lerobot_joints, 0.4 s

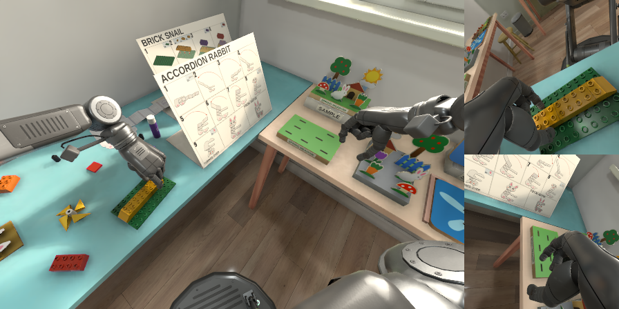R joints 46 139 -52 135 113 -26 6, 300 -439 933, 0 1 -100, 100 0 0, 28, tips 15 17 124, 15 76 125, 6 44 74, -10 40 66, -21 39 60. L joints 99 19 -110 71 135 -76 -101, 477 49 773, 0 1 -100, 77 63 1, 21, tips 15 -21 124, 15 -70 126, 7 -44 63, -10 -42 56, -22 -41 51. Torso joints 191. Base. Camera 142 -34 1267, 55 -28 -78, -38 -92 6
{"right_j1.pos": 45.7, "right_j2.pos": 138.6, "right_j3.pos": -51.7, "right_j4.pos": 134.8, "right_j5.pos": 112.8, "right_j6.pos": -26.4, "right_j7.pos": 5.6, "right_grip.pos": 30, "right_thumb_x.pos": 15.4, "right_thumb_y.pos": 16.8, "right_thumb_z.pos": 124.2, "right_index_x.pos": 15.3, "right_index_y.pos": 76.3, "right_index_z.pos": 125.2, "right_middle_x.pos": 6.3, "right_middle_y.pos": 43.8, "right_middle_z.pos": 73.8, "right_ring_x.pos": -9.8, "right_ring_y.pos": 40.3, "right_ring_z.pos": 66.1, "right_little_x.pos": -21.2, "right_little_y.pos": 38.8, "right_little_z.pos": 59.9, "left_j1.pos": 99.5, "left_j2.pos": 19.3, "left_j3.pos": -109.7, "left_j4.pos": 71.5, "left_j5.pos": 135.0, "left_j6.pos": -75.8, "left_j7.pos": -100.5, "left_grip.pos": 22, "left_thumb_x.pos": 15.2, "left_thumb_y.pos": -21.0, "left_thumb_z.pos": 124.3, "left_index_x.pos": 14.8, "left_index_y.pos": -70.5, "left_index_z.pos": 125.7, "left_middle_x.pos": 6.7, "left_middle_y.pos": -44.5, "left_middle_z.pos": 63.2, "left_ring_x.pos": -9.7, "left_ring_y.pos": -42.5, "left_ring_z.pos": 56.2, "left_little_x.pos": -21.8, "left_little_y.pos": -41.4, "left_little_z.pos": 51.0, "t1.pos": 190.8, "forward.pos": 0.0, "left.pos": 0.0, "turn_left.pos": 0.0}

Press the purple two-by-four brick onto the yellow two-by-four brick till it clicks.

{"right_j1.pos": 45.7, "right_j2.pos": 138.6, "right_j3.pos": -51.7, "right_j4.pos": 134.8, "right_j5.pos": 112.8, "right_j6.pos": -26.4, "right_j7.pos": 5.6, "right_grip.pos": 30, "right_thumb_x.pos": 15.5, "right_thumb_y.pos": 16.9, "right_thumb_z.pos": 124.3, "right_index_x.pos": 14.9, "right_index_y.pos": 76.8, "right_index_z.pos": 125.2, "right_middle_x.pos": 6.3, "right_middle_y.pos": 43.8, "right_middle_z.pos": 73.9, "right_ring_x.pos": -9.9, "right_ring_y.pos": 40.4, "right_ring_z.pos": 65.7, "right_little_x.pos": -20.9, "right_little_y.pos": 38.8, "right_little_z.pos": 59.9, "left_j1.pos": 102.3, "left_j2.pos": 18.0, "left_j3.pos": -108.8, "left_j4.pos": 63.2, "left_j5.pos": 139.3, "left_j6.pos": -77.7, "left_j7.pos": -96.5, "left_grip.pos": 29, "left_thumb_x.pos": 15.2, "left_thumb_y.pos": -17.0, "left_thumb_z.pos": 124.3, "left_index_x.pos": 14.8, "left_index_y.pos": -76.5, "left_index_z.pos": 125.7, "left_middle_x.pos": 6.7, "left_middle_y.pos": -43.6, "left_middle_z.pos": 73.8, "left_ring_x.pos": -9.7, "left_ring_y.pos": -41.1, "left_ring_z.pos": 61.9, "left_little_x.pos": -21.9, "left_little_y.pos": -40.1, "left_little_z.pos": 56.3, "t1.pos": 190.7, "forward.pos": 0.0, "left.pos": 0.0, "turn_left.pos": 0.0}
